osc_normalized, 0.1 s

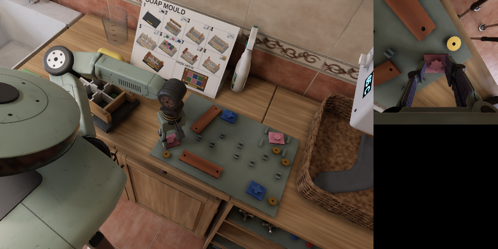R 517 -70 38, 0 -1 -100, -85 53 0, 44. Base. Camera 71 -371 911, 50 27 -82, 56 -82 7

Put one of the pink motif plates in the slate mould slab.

[0.000, 0.000, 0.000, 0.000, 0.000, 0.000, 0.93, 0.000, 0.000, 0.000]
